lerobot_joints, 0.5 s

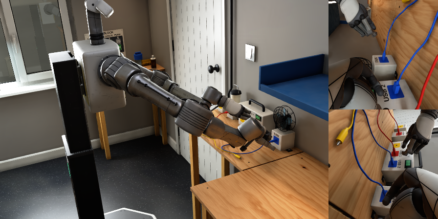R joints 35 73 -69 93 25 0 -10, 687 -425 73, 69 -19 -70, 28 96 1, 14, tips 16 29 122, 18 72 124, 7 46 80, -11 43 71. L joints 55 12 -73 70 5 -27 0, 742 -161 88, 77 -2 -64, -3 100 -8, 13, tips 16 -30 122, 18 -72 124, 7 -47 80, -11 -43 71. Torso joints 782. Camera -213 -1528 845, 32 87 -38, 93 -37 -7
{"right_j1.pos": 35.1, "right_j2.pos": 72.5, "right_j3.pos": -69.2, "right_j4.pos": 92.5, "right_j5.pos": 25.1, "right_j6.pos": 0.1, "right_j7.pos": -10.3, "right_grip.pos": 13, "right_thumb_x.pos": 16.2, "right_thumb_y.pos": 29.3, "right_thumb_z.pos": 122.3, "right_index_x.pos": 17.5, "right_index_y.pos": 72.3, "right_index_z.pos": 123.9, "right_middle_x.pos": 7.0, "right_middle_y.pos": 46.4, "right_middle_z.pos": 80.0, "right_ring_x.pos": -10.7, "right_ring_y.pos": 43.4, "right_ring_z.pos": 71.0, "left_j1.pos": 54.8, "left_j2.pos": 12.0, "left_j3.pos": -73.4, "left_j4.pos": 70.1, "left_j5.pos": 4.7, "left_j6.pos": -27.2, "left_j7.pos": 0.3, "left_grip.pos": 13, "left_thumb_x.pos": 16.3, "left_thumb_y.pos": -30.1, "left_thumb_z.pos": 122.0, "left_index_x.pos": 17.7, "left_index_y.pos": -72.0, "left_index_z.pos": 123.5, "left_middle_x.pos": 6.7, "left_middle_y.pos": -47.1, "left_middle_z.pos": 80.3, "left_ring_x.pos": -10.8, "left_ring_y.pos": -43.3, "left_ring_z.pos": 71.4, "t1.pos": 782.4}

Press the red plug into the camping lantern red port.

{"right_j1.pos": 12.7, "right_j2.pos": 57.4, "right_j3.pos": -38.9, "right_j4.pos": 106.4, "right_j5.pos": 3.7, "right_j6.pos": -35.6, "right_j7.pos": -0.2, "right_grip.pos": 14, "right_thumb_x.pos": 16.5, "right_thumb_y.pos": 29.2, "right_thumb_z.pos": 122.3, "right_index_x.pos": 17.6, "right_index_y.pos": 73.1, "right_index_z.pos": 123.7, "right_middle_x.pos": 7.0, "right_middle_y.pos": 46.5, "right_middle_z.pos": 80.2, "right_ring_x.pos": -10.7, "right_ring_y.pos": 43.4, "right_ring_z.pos": 71.1, "left_j1.pos": 54.6, "left_j2.pos": 23.0, "left_j3.pos": -76.2, "left_j4.pos": 80.6, "left_j5.pos": 6.5, "left_j6.pos": -27.3, "left_j7.pos": 1.4, "left_grip.pos": 13, "left_thumb_x.pos": 16.2, "left_thumb_y.pos": -30.3, "left_thumb_z.pos": 121.7, "left_index_x.pos": 17.6, "left_index_y.pos": -71.8, "left_index_z.pos": 123.4, "left_middle_x.pos": 6.6, "left_middle_y.pos": -47.3, "left_middle_z.pos": 80.6, "left_ring_x.pos": -11.3, "left_ring_y.pos": -43.3, "left_ring_z.pos": 71.1, "t1.pos": 783.2}
